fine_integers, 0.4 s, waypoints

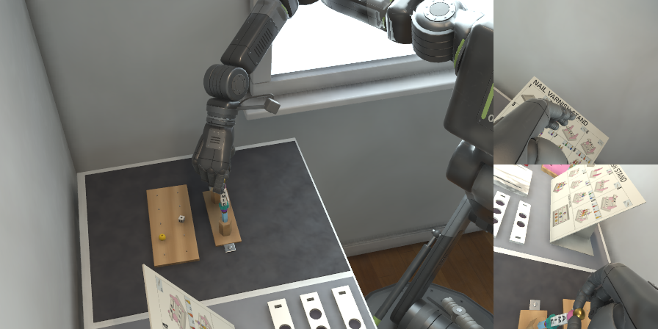R 387 -433 156, -1 0 -100, 85 52 -1, 1, tips 18 35 106, 19 57 108, 6 43 64, -10 41 57, -22 41 52. L 510 105 387, -5 -98 -17, -100 5 1, 96, tips 15 12 123, 21 -106 124, 4 -106 125, -13 -107 122, -28 -104 102. Base. Camera 944 234 1088, -48 -51 -71, -73 69 0
38733,-43268,15569,-15309,-27332,78,78,1781,3454,10551,1888,5726,10767,649,4338,6398,-973,4099,5739,-2158,4100,5188,51023,10513,38683,13003,-13572,10778,9600,1501,1197,12309,2112,-10564,12424,397,-10618,12530,-1257,-10691,12154,-2815,-10437,10222,0,0,0

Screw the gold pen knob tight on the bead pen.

38600,-43379,15640,-21277,-23062,49,0,1858,3998,10281,1992,5055,10430,648,4410,6280,-1052,4165,5683,-2145,4167,5054,51023,10501,38683,13000,-13557,10781,9600,1500,1194,12310,2112,-10562,12425,397,-10616,12531,-1257,-10692,12153,-2815,-10435,10223,0,11,-2
